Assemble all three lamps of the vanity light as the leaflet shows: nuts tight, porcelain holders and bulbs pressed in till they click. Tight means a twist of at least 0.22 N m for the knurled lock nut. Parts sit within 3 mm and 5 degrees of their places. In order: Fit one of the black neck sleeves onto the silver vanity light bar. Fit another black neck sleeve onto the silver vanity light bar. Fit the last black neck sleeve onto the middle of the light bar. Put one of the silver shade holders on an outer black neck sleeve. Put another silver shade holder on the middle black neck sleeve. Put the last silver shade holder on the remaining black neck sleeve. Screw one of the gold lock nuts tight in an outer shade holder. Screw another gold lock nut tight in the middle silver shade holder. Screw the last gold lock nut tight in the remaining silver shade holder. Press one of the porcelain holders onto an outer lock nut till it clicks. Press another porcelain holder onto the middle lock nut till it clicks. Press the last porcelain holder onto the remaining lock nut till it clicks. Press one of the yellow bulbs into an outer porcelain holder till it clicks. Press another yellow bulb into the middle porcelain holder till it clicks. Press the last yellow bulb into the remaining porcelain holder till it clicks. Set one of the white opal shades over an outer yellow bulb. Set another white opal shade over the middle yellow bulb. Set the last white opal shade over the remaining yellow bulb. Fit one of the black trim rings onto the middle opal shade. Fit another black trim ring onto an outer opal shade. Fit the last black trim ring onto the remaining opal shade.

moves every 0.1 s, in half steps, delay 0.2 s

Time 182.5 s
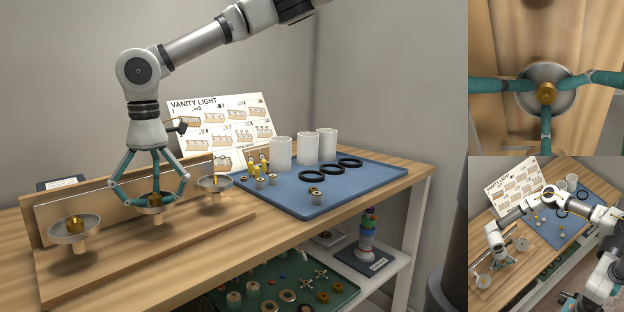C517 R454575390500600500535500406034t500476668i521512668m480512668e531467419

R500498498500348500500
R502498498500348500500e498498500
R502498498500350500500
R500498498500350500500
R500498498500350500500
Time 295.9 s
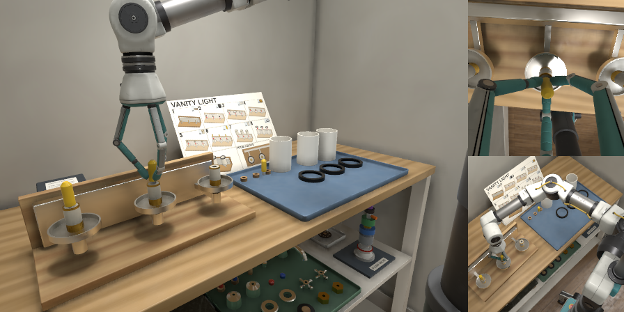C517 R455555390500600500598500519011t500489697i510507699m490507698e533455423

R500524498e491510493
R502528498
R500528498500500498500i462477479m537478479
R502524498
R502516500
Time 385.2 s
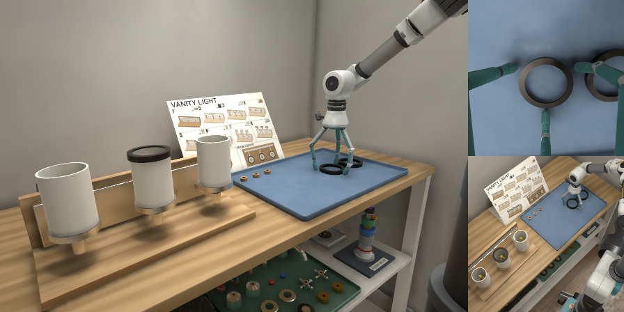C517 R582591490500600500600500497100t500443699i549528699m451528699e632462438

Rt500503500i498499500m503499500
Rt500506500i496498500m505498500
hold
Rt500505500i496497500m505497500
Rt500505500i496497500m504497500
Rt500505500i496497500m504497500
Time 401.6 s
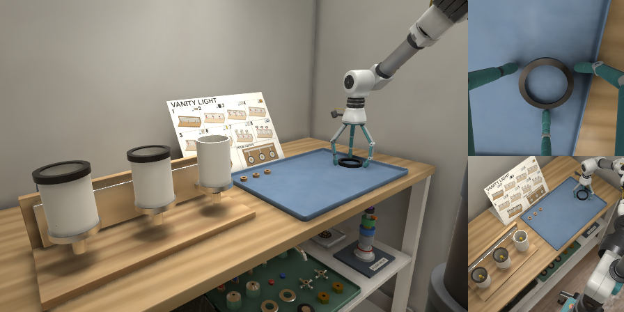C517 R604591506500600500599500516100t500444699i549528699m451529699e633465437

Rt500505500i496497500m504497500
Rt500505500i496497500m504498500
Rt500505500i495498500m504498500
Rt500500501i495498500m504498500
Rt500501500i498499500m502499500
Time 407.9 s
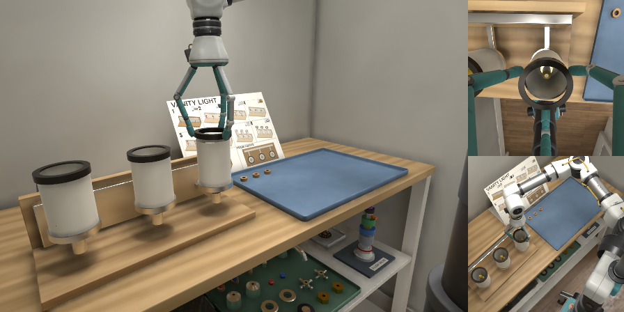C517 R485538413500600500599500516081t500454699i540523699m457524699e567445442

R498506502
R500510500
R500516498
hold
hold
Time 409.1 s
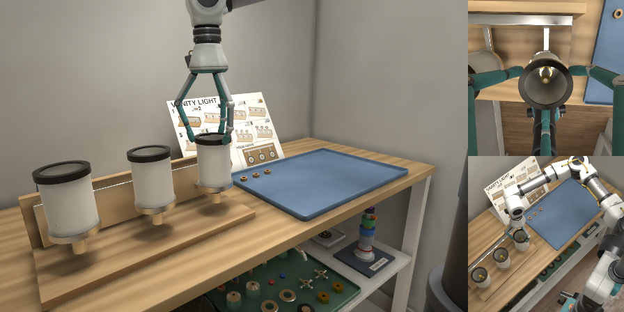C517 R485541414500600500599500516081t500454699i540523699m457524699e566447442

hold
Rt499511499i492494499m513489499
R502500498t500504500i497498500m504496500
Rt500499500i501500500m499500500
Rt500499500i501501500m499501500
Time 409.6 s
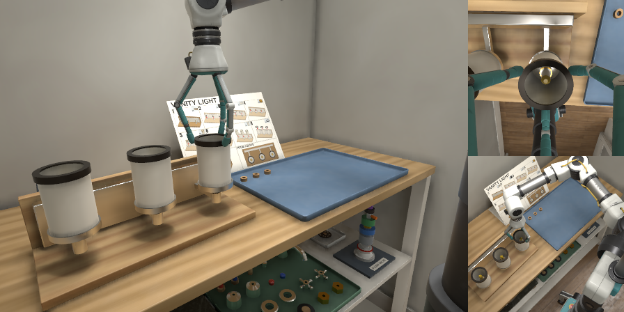C517 R485542414500600500599500516081t500454699i540523699m457524699e566447442

Rt500498500i502501500m499501500
R499494496t500498500i502501500m498501500
R499480496t500494500i506503500m495502500
R500460498t500492500i507504500m494504500
R504430499i506504500m496503500
R511408506m499501500
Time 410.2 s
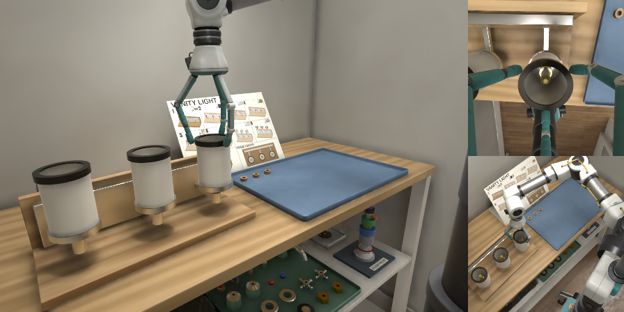C517 R485541414500600500599500516092t500448699i544525699m453526699e567446442

R532400519
R553410538
R576428556m501500500e592464517
R591446570e606476516
R591460570
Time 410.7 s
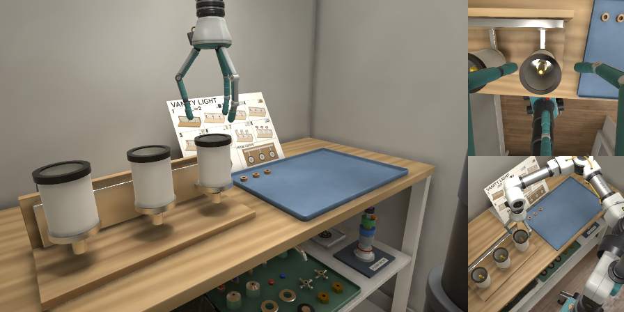C517 R489525418499600500599501516100t500443699i549528699m450528699e576439444

R584468563
R567476549
R551480536
R530488519
R515492508502502498500
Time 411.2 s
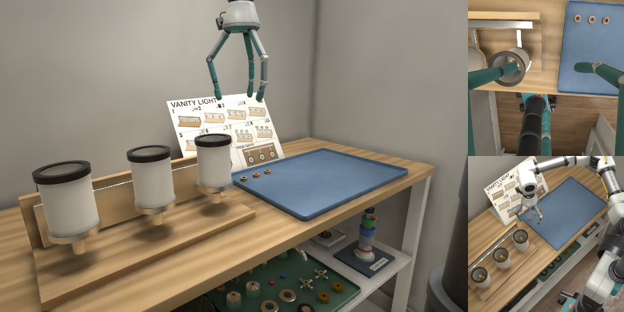C517 R505518431499600500599501516100t500443699i549528699m451529699e594437446

hold
hold
hold
hold
hold
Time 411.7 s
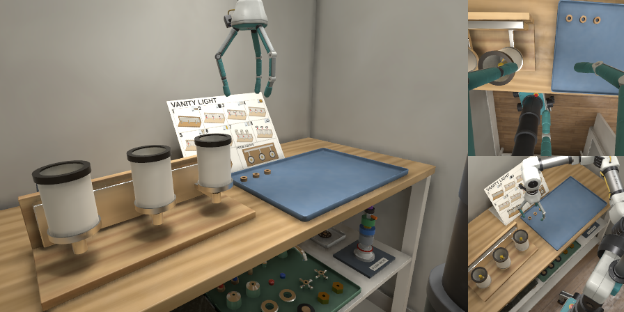C517 R508517433500600500599500515100t500443699i549528699m451529699e595437446

hold
hold
hold
hold
hold
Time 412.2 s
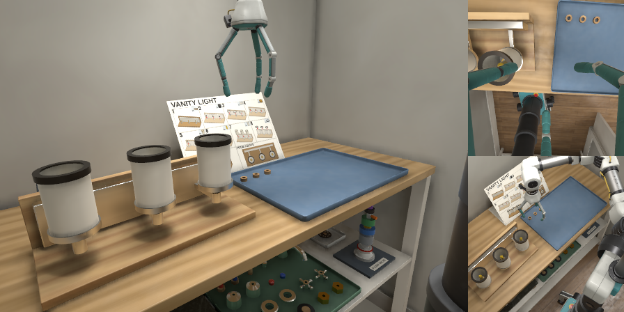C517 R508517433500600500599500515100t500443699i549528699m451529699e595437446

hold
hold
hold
hold
hold
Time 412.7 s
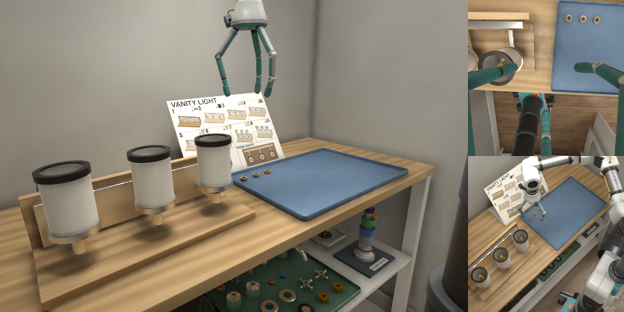C517 R508517433500600500599500515100t500443699i549528699m451529699e595437446

done
